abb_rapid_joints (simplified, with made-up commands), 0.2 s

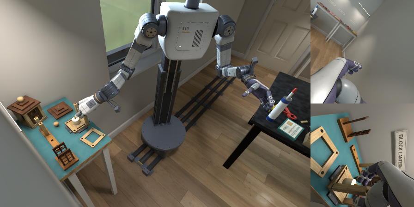R joints -14 21 30 113 -23 -86 11, 294 -611 104, -45 -44 -78, 66 -75 4, 31, tips 15 23 125, 24 70 126, 7 70 126, -10 41 60, -22 40 53. L joints -7 23 -1 134 11 -40 99, 528 206 319, 69 -71 -13, -72 -69 -1, 96, tips 15 12 123, 21 -106 124, 4 -106 125, -13 -107 122, -28 -104 102. Torso joints 803. Base. Camera 971 -423 815, -68 21 -70, 22 97 8
T_ROB_R: MoveAbsJ [-13.7,20.5,29.8,113.5,-22.7,-86.1,11.2], v10, fine, tool0;
T_ROB_R: g_MoveTo 31.3;
T_ROB_R: Set_thumb [15.1,23.4,124.6];
T_ROB_R: Set_index [23.8,69.6,125.5];
T_ROB_R: Set_middle [6.8,69.7,125.6];
T_ROB_R: Set_ring [-9.7,40.9,60.0];
T_ROB_R: Set_little [-21.8,39.7,53.3];
T_ROB_L: MoveAbsJ [-6.8,22.8,-0.6,134.0,11.0,-40.3,98.6], v10, fine, tool0;
T_ROB_L: g_MoveTo 96.0;
T_ROB_L: Set_thumb [15.0,12.0,123.1];
T_ROB_L: Set_index [21.1,-105.6,124.2];
T_ROB_L: Set_middle [4.0,-106.2,125.3];
T_ROB_L: Set_ring [-12.6,-106.9,121.5];
T_ROB_L: Set_little [-28.2,-104.4,102.2];
Set_torso [802.6];
Set_base [0.0,0.0,0.0];

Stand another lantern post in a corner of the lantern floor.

T_ROB_R: g_MoveTo 30.3;
T_ROB_R: Set_thumb [15.1,24.2,124.6];
T_ROB_R: Set_index [23.8,69.4,125.5];
T_ROB_R: Set_middle [6.8,70.3,125.7];
T_ROB_R: Set_ring [-9.7,39.9,65.0];
T_ROB_R: Set_little [-20.8,38.7,59.3];
